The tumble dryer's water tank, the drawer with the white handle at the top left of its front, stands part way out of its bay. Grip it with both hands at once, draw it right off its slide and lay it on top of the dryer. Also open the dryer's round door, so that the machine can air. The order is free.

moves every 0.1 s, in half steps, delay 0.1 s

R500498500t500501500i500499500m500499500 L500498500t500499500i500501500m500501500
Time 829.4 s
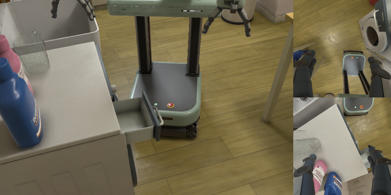C542 R422622505500600500599500484126t500425646i512574647m488574647e431572526 L561634481500600500401500516126t500575645i512426647m488426647e561581505

R507506496500504500500t500512500i500488500m500488500 L491504495499498501500t500488500i500512500m500512500
R517516485497512500500 L475512485497496503500i500512500m500512500
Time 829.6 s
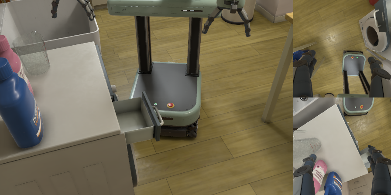C542 R423622504500600500599500483125t500428646i512570647m488570647e431572526 L561634481500600500401500516126t500572646i512429647m488429647e560582505

R530528474494520500500t500511499i500489499m500489499 L457522476494492503500t500489500i500511500m500511500
R540538466493528499500t500507499i500490499m500490499 L444528466492490506500t500493499i500511499m500511499
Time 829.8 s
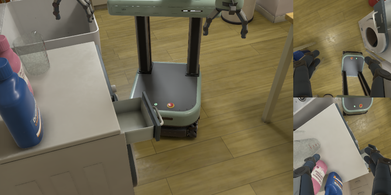C542 R425625502500600498598500478107t500437646i512561647m488561647e433574525 L558636479499600499401499514108t500563646i512438647m488438647e558583503

R545546460492532500500t500506500i500489500m500489500 L435532461490488507500t500494500i500511500m500511500
R548550457492534500500t500506500i500488500m500488500 L429536458490488507500t500494500i500511500m500511500
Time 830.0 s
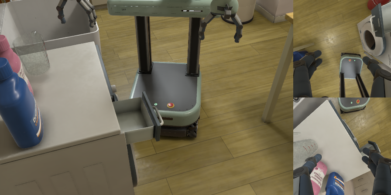C542 R429629499500600496595499469097t500441645i512555646m488555646e436577523 L552638476497600496401497510097t500559646i512445647m488445647e554586502

R551552455492536500500t500506500i500488500m500488500 L426538456490486507500t500494500i500512500m500512500
R551552455492536500500t500507500i500488500m500488500 L425538454489486506500t500493500i500510500m500510500
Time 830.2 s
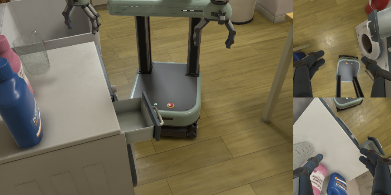C542 R433634495499600494591499459086t500445646i512548647m488548647e440582521 L546642472495600493400496507088t500556646i512451647m488451647e550589500

R551552455492536500500t500508500i500488500m500488500 L425540454488486507500t500492500i500505500m500505500
R554552454490536499500t500509500i500489500m500489500 L425540457488486507500t500491500i500503500m500503500
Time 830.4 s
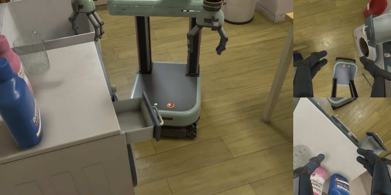C542 R438638491498600492586498449075t500449646i512541647m488541647e445586519 L539646467494599489400494502078t500552646i512456647m488456647e545592498

R554554454490536499500t500509500i500495500m500495500 L425540457489486509500t500494500i500501500m500501500
R551556455490538499500t500509500i500496500m500496500 L426540456490486507500t500495500i500508499m500508499
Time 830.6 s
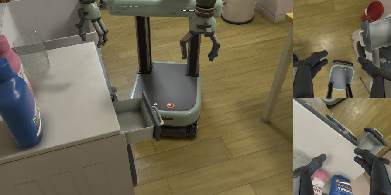C542 R442643486497599489579496439064t500454646i512536647m488536647e449590517 L532649463492599486400492498073t500547646i512457647m488457647e540595496

R551556455492536500500t500509500 L424542456490488507500t500498500i500501500m500501500
R551558455492536500500t500502500i500496500m500496500 L424544456488486507500i500502500m500502500
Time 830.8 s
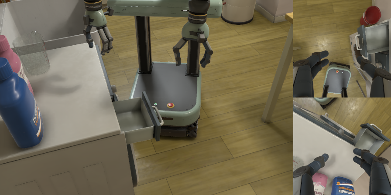C542 R447649482495599487572494431058t500460646i512535647m488535647e453595514 L525653459491598483401490494067t500545646i512461646m488461646e535599494

R551560455492536500500t500513498i500488498m500488498 L424548456488486507500t500498500i500497501m500497501
R551562455490536499500t500505499i500497499m500497499 L425550454488486507500i500498500m500498500
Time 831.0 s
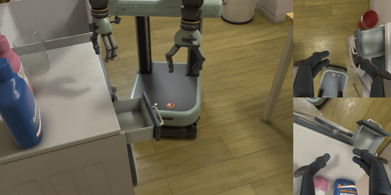C542 R452654478494599485564493423052t500462645i512531646m488531646e458599511 L519657455489597478401487490068t500545646i512459647m488459647e530603492

R548566455490536499500t500515497i500492498m500492498 L425554454490488507500
R550570456492536500500t500498501i500506501m500506501 L425556457490488507500
